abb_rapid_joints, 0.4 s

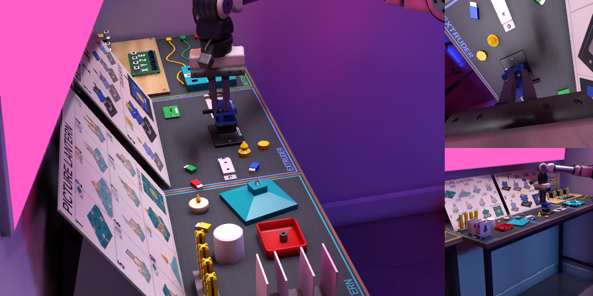R joints 43 86 -83 104 88 -98 -32, 734 73 90, 0 0 -100, 100 4 0, 13. Torso joints 584. Camera 614 1486 763, 8 -87 -48, -100 -5 -7
MoveAbsJ [43.0,86.4,-83.0,103.6,88.2,-97.5,-32.2], vmax, fine, tool0;
g_MoveTo 12.8;
Set_torso [584.1];

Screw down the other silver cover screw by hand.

MoveAbsJ [43.0,86.5,-83.4,103.6,88.3,-97.2,-88.9], vmax, fine, tool0;
Set_torso [585.7];
